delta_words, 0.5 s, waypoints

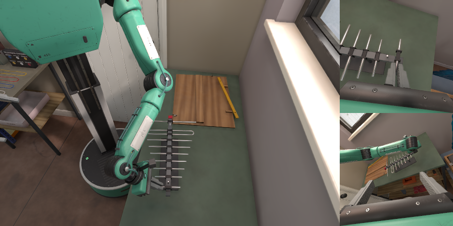R -476 438 353, 87 47 14, -8 41 -91, 110. L -36 753 270, 62 78 -1, -2 0 -100, 6. Base. Camera 908, 0 76 65, 100 -1 0

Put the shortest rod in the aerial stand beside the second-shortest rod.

R right 1 tipaway 0 L left 1 down 15 near 2 tipaway 0 close 6 B500500500
